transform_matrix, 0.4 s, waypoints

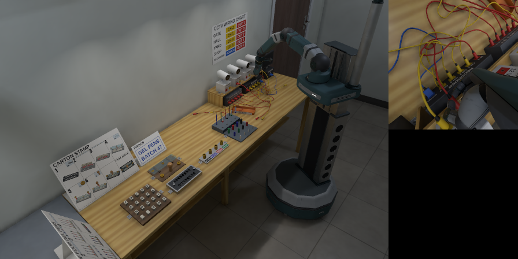R 59 -686 124, -48 -56 -67, 66 27 -70, 0, tips 18 35 106, 19 56 107, 6 45 63. Base. Camera 1322 1300 1243, -25 -77 -59, -94 35 -6
matrix: -0.578 0.660 -0.479 0.059 0.780 0.275 -0.563 -0.686 -0.240 -0.699 -0.674 0.124; gripper: 0.000; thumb: 0.018 0.035 0.106; index: 0.019 0.056 0.107; middle: 0.006 0.045 0.063
base: 0.000 0.000 0.000

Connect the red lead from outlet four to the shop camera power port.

matrix: -0.579 0.660 -0.478 0.062 0.779 0.275 -0.563 -0.691 -0.240 -0.699 -0.674 0.124; thumb: 0.021 0.051 0.098; index: 0.021 0.043 0.099
